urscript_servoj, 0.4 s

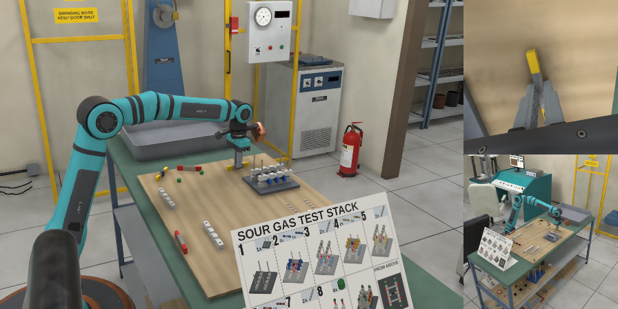R joints -59 16 86 0 77 6, 449 652 34, 0 0 -100, -81 59 0, 9. Base. Camera 1065 -829 758, -37 84 -39, 92 40 1
servoj([-1.0344, 0.2862, 1.5052, -0.0014, 1.3494, 0.0978])
rq_move(233)
set_base([0.000, 0.000, 0.0000])

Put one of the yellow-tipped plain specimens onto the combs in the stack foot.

servoj([-1.0254, 0.2799, 1.4384, 0.0034, 1.4178, 0.0444])
rq_move(254)
